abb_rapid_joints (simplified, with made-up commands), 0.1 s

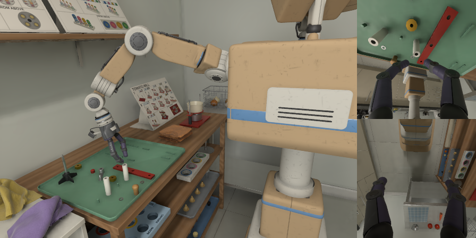R joints 140 -10 -101 90 -67 49 106, 283 14 329, 0 0 -100, 0 100 0, 126, tips 0 -74 146, 0 74 147. L joints 50 133 -141 80 -14 53 -109, -198 596 107, 12 -28 -95, 92 39 0, 32, tips 0 25 146, 0 -24 146. Torso joints 545. Base. Camera -770 26 518, 83 46 -33, 47 -88 -5
T_ROB_R: MoveAbsJ [140.5,-10.4,-100.5,89.8,-67.5,48.8,105.7], v10, fine, tool0;
T_ROB_R: g_MoveTo 126.1;
T_ROB_R: Set_thumb [0.0,-74.4,146.1];
T_ROB_R: Set_index [0.0,73.7,146.7];
T_ROB_L: MoveAbsJ [50.2,133.0,-141.3,80.0,-14.4,53.3,-109.1], v10, fine, tool0;
T_ROB_L: g_MoveTo 31.5;
T_ROB_L: Set_thumb [0.0,24.5,146.0];
T_ROB_L: Set_index [0.0,-23.6,146.3];
Set_torso [544.5];
Set_base [0.0,0.0,0.0];

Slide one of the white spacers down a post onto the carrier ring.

T_ROB_R: MoveAbsJ [140.5,-10.5,-100.5,89.7,-67.5,48.8,105.7], v10, fine, tool0;
T_ROB_R: Set_index [0.0,73.6,146.8];
T_ROB_L: MoveAbsJ [53.7,130.9,-143.9,78.5,-14.6,51.7,-108.7], v150, fine, tool0;
T_ROB_L: g_MoveTo 31.2;
T_ROB_L: Set_thumb [0.0,24.6,146.0];
T_ROB_L: Set_index [0.0,-23.7,146.3];
